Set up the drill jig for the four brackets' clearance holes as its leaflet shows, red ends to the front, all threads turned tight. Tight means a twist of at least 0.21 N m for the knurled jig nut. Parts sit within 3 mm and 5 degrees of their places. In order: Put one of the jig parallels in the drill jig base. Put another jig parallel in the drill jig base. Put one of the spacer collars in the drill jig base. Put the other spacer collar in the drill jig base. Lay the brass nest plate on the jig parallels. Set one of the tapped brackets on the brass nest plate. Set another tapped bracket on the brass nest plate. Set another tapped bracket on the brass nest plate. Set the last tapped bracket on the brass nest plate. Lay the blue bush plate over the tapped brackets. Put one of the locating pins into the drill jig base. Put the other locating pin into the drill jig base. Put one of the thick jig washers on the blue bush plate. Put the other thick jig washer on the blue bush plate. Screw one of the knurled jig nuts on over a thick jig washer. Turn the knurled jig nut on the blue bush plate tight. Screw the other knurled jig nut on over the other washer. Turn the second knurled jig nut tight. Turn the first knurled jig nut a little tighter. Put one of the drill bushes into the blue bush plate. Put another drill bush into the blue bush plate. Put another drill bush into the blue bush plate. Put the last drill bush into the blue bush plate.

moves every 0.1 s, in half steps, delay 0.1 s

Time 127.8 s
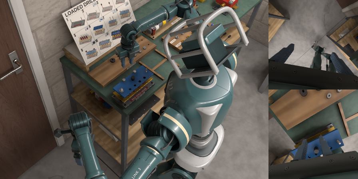C552 R503786512500600499585501552035e567720546 L462777385500600500519500598110e491736318

R520498603500494500500
R522500603502494500500
R521502605502494500500
R521504605502492498500
R520506603502492500500
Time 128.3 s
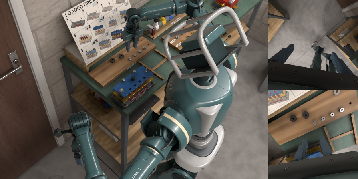C552 R508786541499600499582501557035e582722552 L462777385500600500519500598110e491736318

R520510601500494500500
R520516603500494500500e512510503
R520526601502492500500e502508502
R518538596502492500500
R516550582502494500500
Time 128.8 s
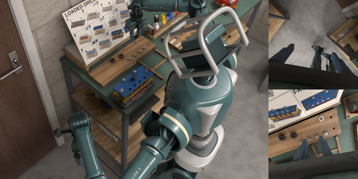C552 R513791569500600500578500563035e586725553 L462777385500600500519500598110e491735318

R512562562502494500500
R506560539
R500544518502496500500
R499526506
hold
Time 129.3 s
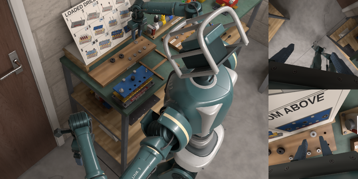C552 R515805582500600501575500566035e583733553 L462777386500600500519500598110e491735318

hold
hold
R498512500
R498526502
R500538502498500500500
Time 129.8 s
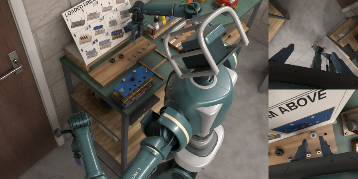C552 R515808582500600501575500566035e582734552 L462777385500600500519500598110e491735318

R500540502
R500532500
R500518500
R500508500
hold
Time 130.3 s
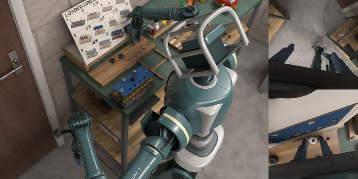C552 R515816582500600500575500566035e580738552 L462777385500600500519500598110e491735318

hold
R500500500500500498479
hold
R500500500500500500500
hold
hold
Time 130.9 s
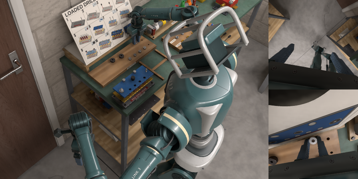C552 R515816582501600500575499566022e580738552 L462777385500600500519500598110e491735318

hold
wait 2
R500482500
R500460500
R500434500
R500416500
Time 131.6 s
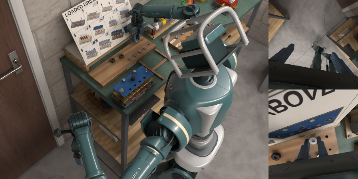C552 R515810582500600500575500566022e581736552 L462777386500600500519500598110e491735318

R500406500
R500404498
R502412498e506460499
R500422500e502462496
R500442500
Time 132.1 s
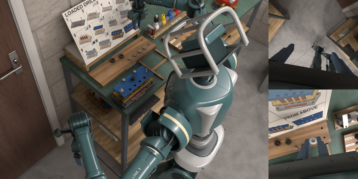C552 R515785582500600501575500566022e584726553 L462777385500600500519500598110e491735318

R500464500
R500486500
hold
R500500500
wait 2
R498500496
R492502483
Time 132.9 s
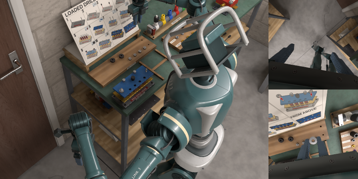C552 R515778582500600500575499566022e584722552 L462777385500600500519500598110e491735318

R485504466
R481506450500502500500
R478508435e498490498
R480510422498502502500e500486498
R485514410498502500500e502488498
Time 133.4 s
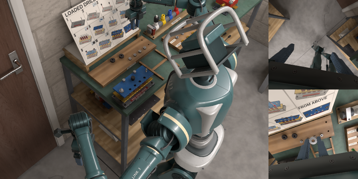C552 R511780571500600501576499565022e584721552 L462777386500600500519500598110e491736318

R494516403498502500500e504486498
R501520396498504500500e506488499
R511520393e506488499
R521522392500502500500e506488499
R531520397500504500500e506488499
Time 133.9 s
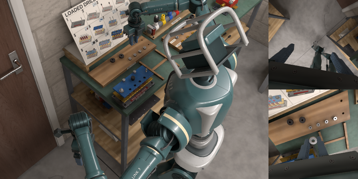C552 R511784544500600499577500563022e585717551 L462777385500600500519500598110e491736318

R538518403498504500500e508490499
R541516412e508490499
R540514424498502500500e504492498
R539512436498504500500e504492498
R535510449e504492498
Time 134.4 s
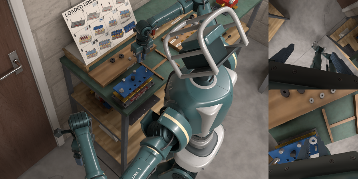C552 R521789518500600499579501561022e587714551 L462777385500600500519500598110e491736318

R526506464
R516502480
R507502491500502500500
hold
hold
